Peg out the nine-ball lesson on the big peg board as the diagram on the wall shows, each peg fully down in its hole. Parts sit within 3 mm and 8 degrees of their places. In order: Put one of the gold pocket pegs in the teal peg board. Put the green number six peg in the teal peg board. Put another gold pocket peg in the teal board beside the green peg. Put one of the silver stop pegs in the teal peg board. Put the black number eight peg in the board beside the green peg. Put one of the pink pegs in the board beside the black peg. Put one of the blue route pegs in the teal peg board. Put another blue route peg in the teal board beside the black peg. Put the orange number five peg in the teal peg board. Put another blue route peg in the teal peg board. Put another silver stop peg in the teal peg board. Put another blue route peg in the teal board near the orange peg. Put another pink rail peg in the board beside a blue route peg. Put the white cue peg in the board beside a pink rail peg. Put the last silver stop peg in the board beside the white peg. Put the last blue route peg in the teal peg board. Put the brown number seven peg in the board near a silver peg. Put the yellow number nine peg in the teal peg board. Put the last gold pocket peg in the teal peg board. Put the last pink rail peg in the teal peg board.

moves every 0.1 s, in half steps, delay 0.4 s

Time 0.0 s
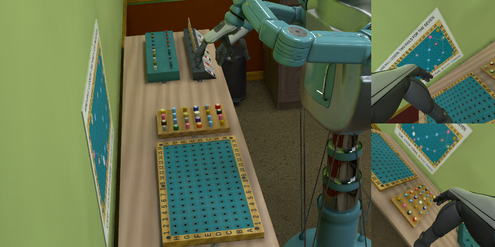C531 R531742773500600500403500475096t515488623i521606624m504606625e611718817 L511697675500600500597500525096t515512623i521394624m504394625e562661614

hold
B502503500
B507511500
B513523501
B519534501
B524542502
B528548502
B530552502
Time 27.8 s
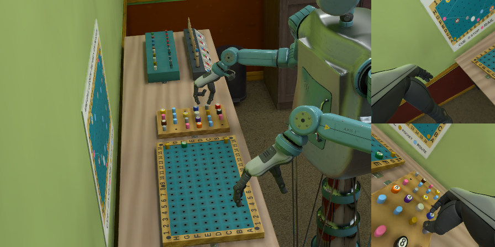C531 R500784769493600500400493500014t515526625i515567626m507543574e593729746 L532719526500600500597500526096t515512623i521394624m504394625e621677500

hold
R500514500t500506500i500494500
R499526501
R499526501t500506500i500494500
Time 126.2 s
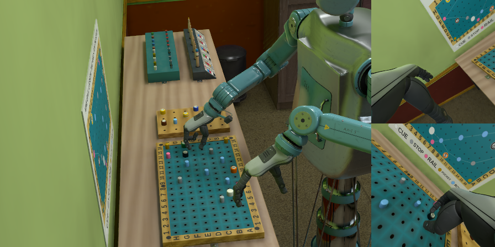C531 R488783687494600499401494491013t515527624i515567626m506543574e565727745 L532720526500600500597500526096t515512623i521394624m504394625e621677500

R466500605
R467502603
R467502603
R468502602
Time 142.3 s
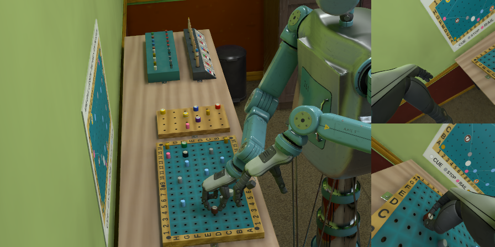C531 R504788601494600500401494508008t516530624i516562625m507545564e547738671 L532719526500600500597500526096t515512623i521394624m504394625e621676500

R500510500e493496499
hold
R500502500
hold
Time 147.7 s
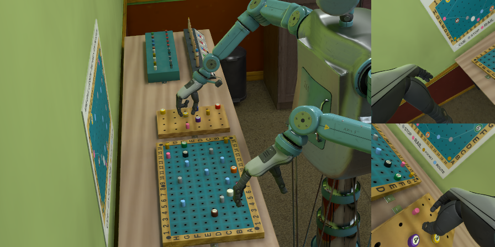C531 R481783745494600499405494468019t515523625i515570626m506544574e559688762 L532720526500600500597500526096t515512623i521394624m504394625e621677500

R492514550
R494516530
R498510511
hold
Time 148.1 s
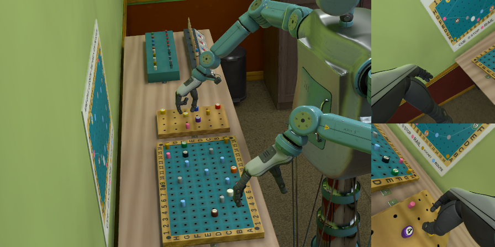C531 R480784753494600498406494466019t515523625i515570626m506544574e559692761 L532720526500600500597500526096t515512623i521394624m504394625e621677500

R501500501
hold
Rt500502500i500499500
R500510500t500506500i500495500
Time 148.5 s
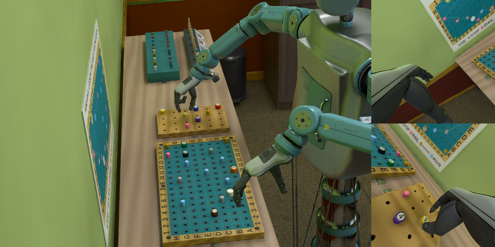C531 R479786758494600498406494466019t515523625i515570626m506544574e559695760 L532720526500600500597500526096t515512623i521394624m504394625e621677500

R501522499t500506500
R501528499t500506500i500495500
R500522500t500505500i500494500
R500512500t500505500
Rt500502499i500498499
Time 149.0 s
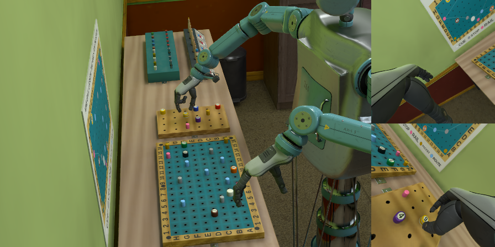C531 R480787759494600498406494466014t515526625i516568626m506544574e559697760 L532720526500600500597500526096t515512623i521394624m504394625e621677500

Rt500505498i500495498m500500499
Rt500508497i501492497m500500497
R500494500e506502503
R500482500i501493498m500500497
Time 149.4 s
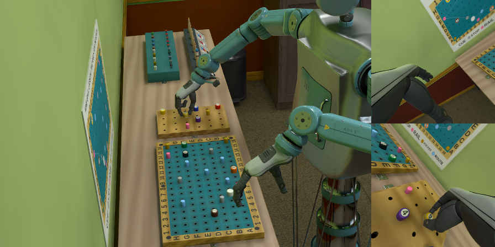C531 R480791759494600498406494466008t515530625i515564626m506544574e558700759 L532720526500600500597500526096t515512623i521394624m504394625e621677500

R500468497m500500497
R498456493m500500497
R498458473
R498468449m500500497
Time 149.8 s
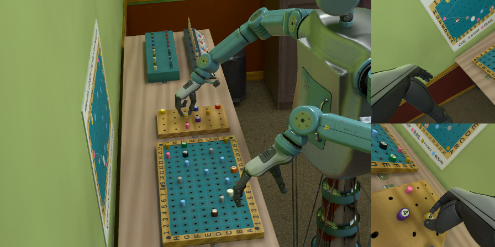C531 R480790758494600498406494466008t515531624i515563625m506544571e559699759 L532720526500600500597500526096t515512623i521394624m504394625e621677500

R498480432
R498492432
R496498434m500500497
R496500434
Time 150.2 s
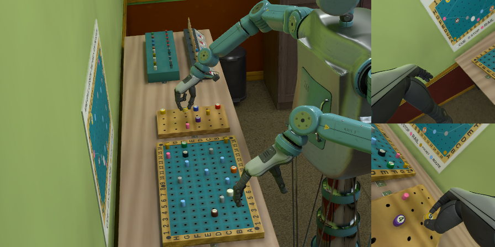C531 R479782755494600498406494466008t515531624i515563625m506544568e560691762 L532719526500600500597500526096t515512623i521394624m504394625e621677500

R496500431
R499500431499500499500
R497500429
R497502415
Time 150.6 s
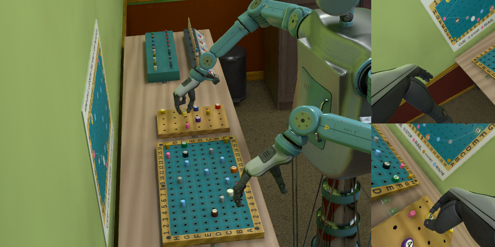C531 R479780741494600498406494466008t515531624i515563625m506544565e558689761 L532720526500600500597500526096t515512623i521394624m504394625e621677500

R495500400
R495498391
R495498391
R495500388
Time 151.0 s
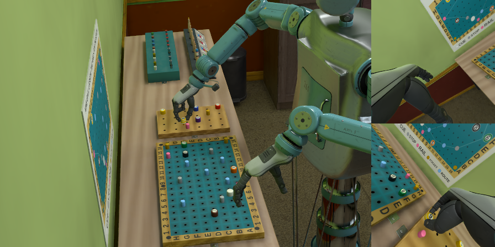C531 R478781726495600498406495466008t515531624i515563625m506544564e556693759 L532720526500600500597500526096t515512623i521394624m504394625e621677500

R495500388500500503500
R495500388
R496500390
R496500387
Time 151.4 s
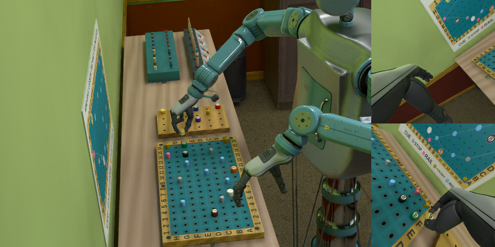C531 R477780703495600498406495466008t515531624i515563625m506544564e552704754 L532720526500600500597500526096t515512623i521394624m504394625e621677500

R496502387
R495500388
R496500390
R496500390
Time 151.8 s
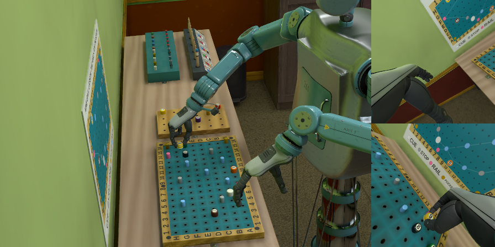C531 R476780679494600498406494466008t515531624i515563625m506544564e546717742 L532719526500600500597500526096t515512623i521394624m504394625e621677500

R497500388
R497500388
R495500388e474514402
R495500388e477506399
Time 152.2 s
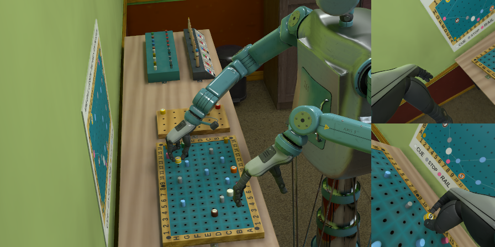C531 R474781656494600498406494466008t515531624i515563625m506544564e539727724 L532720526500600500597500526096t515512623i521394624m504394625e621677500

R495500388e482500396
R497500388e486494394
R497500391e485484396
R497504404e492480405
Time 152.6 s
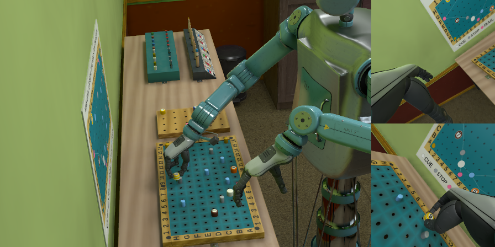C531 R473781632494600498406494466008t515531624i515563625m506544564e534730703 L532720526500600500597500526096t515512623i521394624m504394625e621677500

R496510422
R498518446
R499522466
R499524483
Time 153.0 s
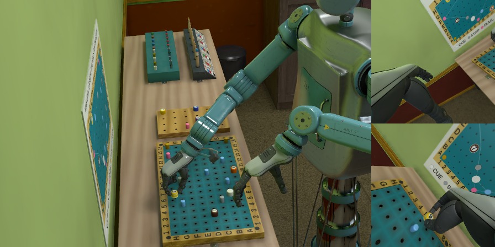C531 R472781609494600498406494466008t515531624i515563625m506544564e531728681 L532720526500600500597500526096t515512623i521394624m504394625e621677500

R500520492
R500512497
R501504499
hold
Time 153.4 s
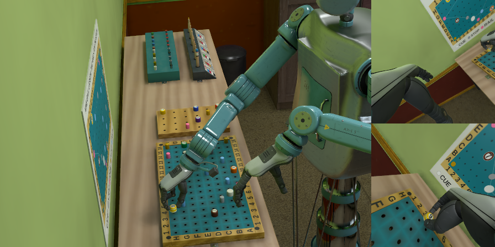C531 R472785598494600498406494466008t515531624i515563625m506544564e532726671 L532720526500600500597500526096t515512623i521394624m504394625e621676500

hold
hold
R499502501
R501504501
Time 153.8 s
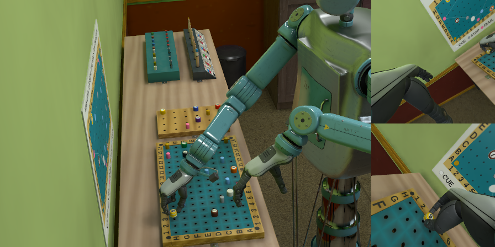C531 R472787598494600498406494466008t515531624i515563625m506544564e533726670 L532720526500600500597500526096t515512623i521394624m504394625e621676500

R501506501
R501506501
R500508500
R501508499
R500508500
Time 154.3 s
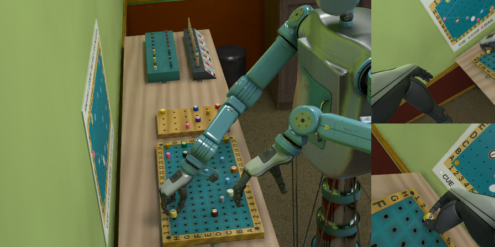C531 R472787598494600498406494466008t515531624i515563625m506544564e533726670 L532720526500600500597500526096t515512623i521394624m504394625e621676500

R500510500
R500510500
R500506500
hold
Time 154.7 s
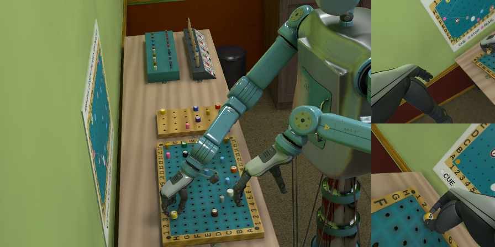C531 R472789598494600498406494466008t515531624i515563625m506544564e534727670 L532720526500600500597500526096t515512623i521394624m504394625e621676500

hold
hold
Re507506496
Re518514492
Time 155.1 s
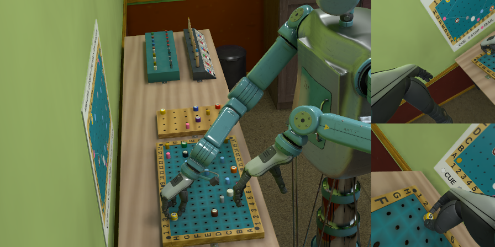C531 R472791598494600498406494466008t515531624i515563625m506544564e534727669 L532720526500600500597500526096t515512623i521394624m504394625e621676500

Re525520488
R500500500e528520485
Re526516483
R500502500500500500500t501505499i501495499e523512484
Rt500501500i500499500e511506491
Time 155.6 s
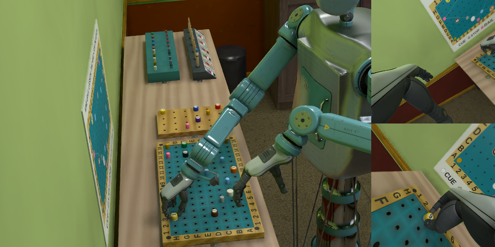C531 R472791598494600498406494466008t515531624i515563625m506544564e537729668 L532719526500600500597500526096t515512623i521394624m504394625e621676500

Rt500499500i500501500
Rt500499500i500501500
Rt500498500i500502500
R500492500t500498500i500502500
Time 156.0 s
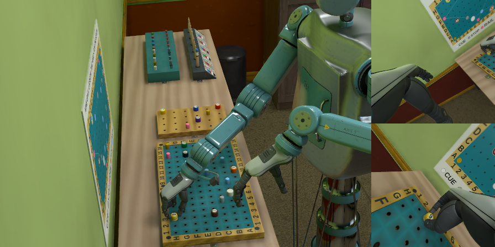C531 R472791598494600498406494466008t515531624i515563625m506544564e541732665 L532719526500600500597500526096t515512623i521394624m504394625e621676500

R499480501t500497500i500503500e488498513
R502470507t500497500m500499503e484498523
R503466517t500497500i500502500m500500506e495508528
R508470538500502500500m500499507
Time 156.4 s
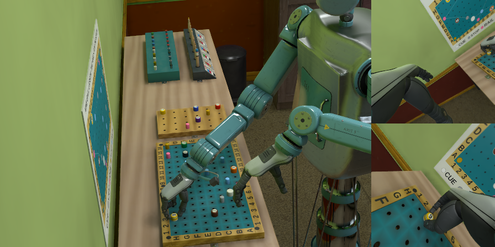C531 R472791598494600498406494466011t515529624i515565625m506544564e541732665 L532720526500600500597500526096t515512623i521394624m504394625e621677500

R511480565i500501500m500500502
R515490590m500500502
R518498607501502499500m500500502
R520500614m500499503
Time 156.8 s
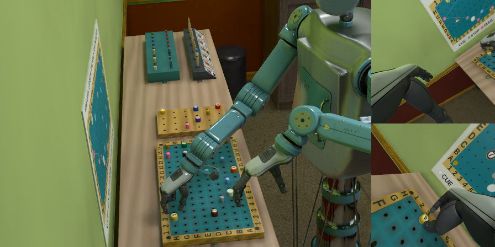C531 R473784600494600498406494466016t515525624i515568625m506543568e540734672 L532719526500600500597500526096t515512623i521394624m504394625e621676500

R521500612m500500502
R520502614500502500500m500500502e527508607
R520502614m500501502
R520500614
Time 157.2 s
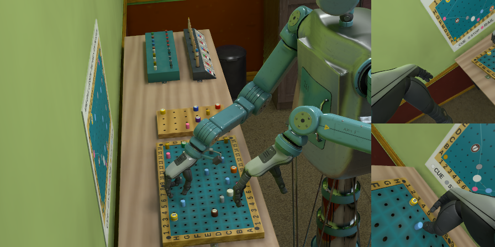C531 R476782620494600498406494467016t515525624i515569625m506543571e545740691 L532720526500600500597500526096t515512623i521394624m504394625e621676500

R521500612499502499500
R520502614
R520502614501502499500
R520502614
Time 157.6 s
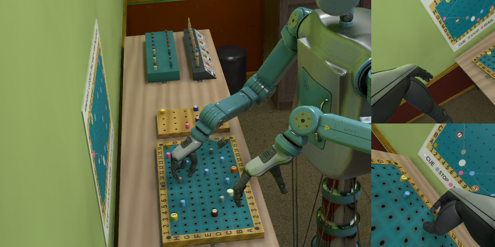C531 R481782644494600498405493468016t515525624i515569625m506543573e552741714 L532720526500600500597500526096t515512623i521394624m504394625e621677500

R520502614500502500500
R520500614500502500500e534436589
R520500614e531426584
R520502614500502500500e531418575
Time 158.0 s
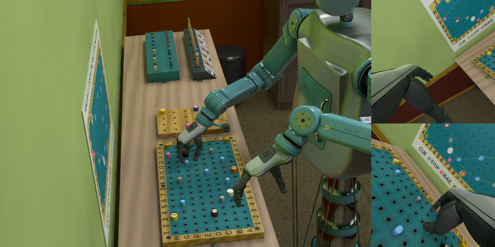C531 R485783668494600498405494469017t515525624i515569625m506543574e560734734 L532719526500600500597500526096t515512623i521394624m504394625e621677500

R520502614500504500500
R520502614
R520502614
R520500608501502499500
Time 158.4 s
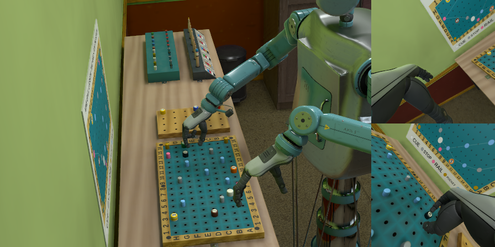C531 R490783692494600498405494470017t515525624i515569625m506543574e568719752 L532719526500600500597500526096t515512623i521394624m504394625e621677500

R519500605
R518502598
R518502593
R517502581
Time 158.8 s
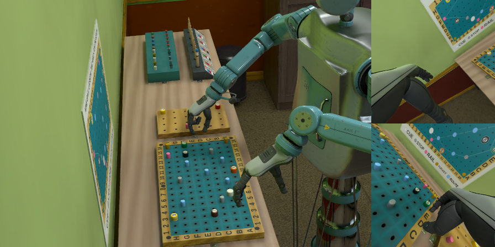C531 R494783716494600498404493472017t515525624i515569625m506543574e572700763 L532720526500600500597500526096t515512623i521394624m504394625e621676500

R515502563501502499500
R510502548e516494504
R507502542e527508503
R507500542e526514502
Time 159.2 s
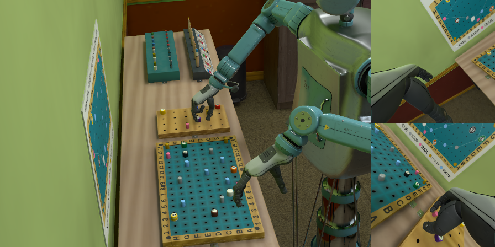C531 R498783736494600498404494472017t515525624i515569625m506543574e573687766 L532720526500600500597500526096t515512623i521394624m504394625e621676500

R509500544500502500500e524510501
R510504551
R512508560
R510512551
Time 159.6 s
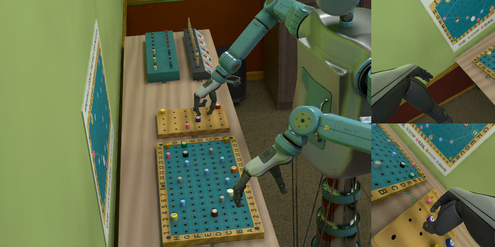C531 R499783746494600498404494473017t515525624i515569625m506543574e576687766 L532720526500600500597500526096t515512623i521394624m504394625e621677500

R507516534
R502512518
R502506507
hold
